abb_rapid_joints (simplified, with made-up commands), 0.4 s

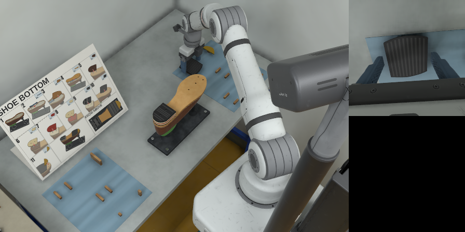R joints 25 64 70 0 46 -32, 664 -284 27, -1 0 -100, 13 -99 0, 88. Torso joints 531. Base. Camera -173 576 1272, 44 -40 -80, -67 -74 1
MoveAbsJ [25.1,64.0,70.1,-0.5,46.2,-32.3], v10, fine, tool0;
g_MoveTo 87.9;
Set_torso [531.4];
Set_base [0.0,0.0,0.0];

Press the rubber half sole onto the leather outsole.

MoveAbsJ [25.1,64.5,69.8,-0.5,46.1,-32.3], v10, fine, tool0;
g_MoveTo 63.9;
Set_base [-0.1,0.0,0.0];
